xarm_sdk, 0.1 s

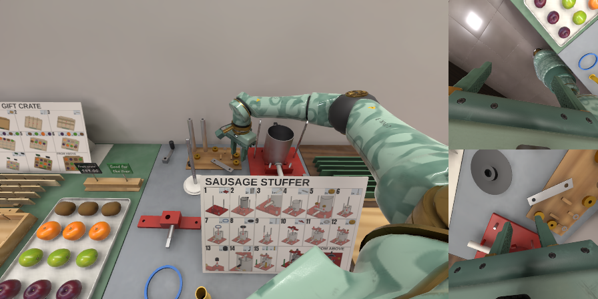R 524 -337 119, -1 3 -100, 97 23 -1, 42. L 301 443 342, 1 0 -100, 0 -100 0, 110. Base. Camera 117 -40 625, 63 -36 -69, -49 -87 0
right.set_servo_cartesian([524.4, -337.2, 118.7, -179.6, -1.9, 103.0])
right.set_gripper_position(326)
left.set_servo_cartesian([301.0, 442.8, 342.3, 179.8, -0.3, 0.0])
left.set_gripper_position(850)
base.move(0.0, 0.0, 0.0)

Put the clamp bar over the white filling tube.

right.set_servo_cartesian([534.6, -331.4, 101.2, -180.0, 5.3, 123.5])
left.set_servo_cartesian([300.6, 442.6, 342.4, 179.8, -0.3, 0.0])
